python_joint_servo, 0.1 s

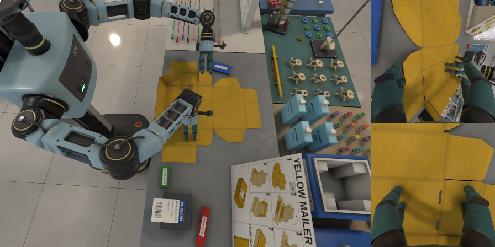R joints 94 26 -109 84 -84 73 -35, 518 -105 15, 1 0 -100, 2 -100 0, 112, tips 19 -66 131, 19 66 132, -19 66 131, -19 -66 131. L joints 74 36 -76 54 -53 76 -84, 595 150 77, -2 -77 -64, -2 -64 77, 112, tips 19 66 131, 19 -67 131, -19 -67 131, -19 66 131. Torso joints 582. Base. Camera 505 -448 825, -1 40 -92, 100 0 -1
right.servo_j([1.648, 0.452, -1.906, 1.458, -1.471, 1.276, -0.615])
right.gripper.move(0.112)
right.move_thumb(0.019, -0.066, 0.131)
right.move_index(0.019, 0.066, 0.132)
right.move_middle(-0.019, 0.066, 0.131)
right.move_ring(-0.019, -0.066, 0.131)
left.servo_j([1.283, 0.636, -1.320, 0.940, -0.933, 1.324, -1.464])
left.gripper.move(0.112)
left.move_thumb(0.019, 0.066, 0.131)
left.move_index(0.019, -0.067, 0.131)
left.move_middle(-0.019, -0.067, 0.131)
left.move_ring(-0.019, 0.066, 0.131)
torso.move(0.582)
base.move(0.000, 0.000, 0.000)

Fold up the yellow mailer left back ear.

right.servo_j([1.639, 0.452, -1.908, 1.454, -1.471, 1.269, -0.617])
right.move_thumb(0.018, -0.065, 0.132)
right.move_index(0.019, 0.064, 0.133)
right.move_middle(-0.019, 0.064, 0.132)
left.servo_j([1.336, 0.618, -1.328, 1.020, -0.958, 1.296, -1.346])
left.move_index(0.019, -0.066, 0.131)
left.move_middle(-0.019, -0.065, 0.132)
